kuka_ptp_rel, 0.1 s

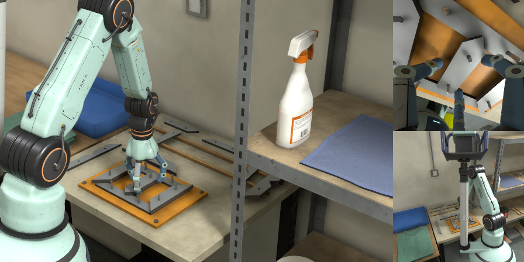R joints -32 29 124 -11 21 108, 315 213 37, -1 0 -100, 39 -92 -1, 76, tips 0 -38 147, 43 25 147, -43 25 147. Torso joints 273. Base. Camera -281 -1295 1059, 40 79 -47, 89 -45 1

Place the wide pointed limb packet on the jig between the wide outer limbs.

PTP_REL {A1 -0.03, A2 0.02, A3 -0.03, A4 -0.03, A5 0.02, A6 0.06}
GRIP(69.5)
SET_index({index_x -0.5, index_y -1.3, index_z -0.2})
